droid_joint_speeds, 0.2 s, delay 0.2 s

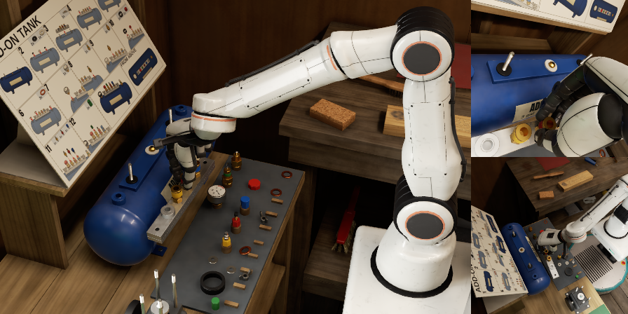R joints -1 4 120 -58 49 73, 584 -88 207, 0 2 -100, 59 -80 -1, 11, tips 22 50 177, 34 80 178, 8 84 178, -15 61 80, -31 60 73. Torso joints 490. Base. Camera 187 1088 1263, 18 -76 -63, -97 -24 1

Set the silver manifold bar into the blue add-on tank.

[0.27, 0.15, -0.60, 0.34, 0.24, -0.75, 1.00, 0.000, 0.000, 0.000, 0.000, 0.000, 0.000, 0.000, 0.000, 0.000, 0.000, 0.000, 0.000, 0.000, 0.000, 0.000, 0.000, 0.000, 0.000, 0.00]
